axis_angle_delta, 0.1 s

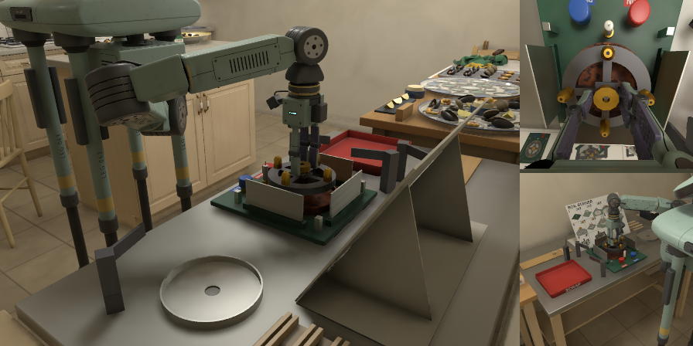R 644 45 104, 0 -1 -100, -9 100 -1, 42. Base. Camera 1114 -643 445, -60 70 -40, 76 64 -2

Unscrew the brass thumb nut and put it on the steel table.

position: 0.0 0.0 0.1; rotation: 0.00 0.00 -1.00 27.0
base: 0.0 0.0 0.0
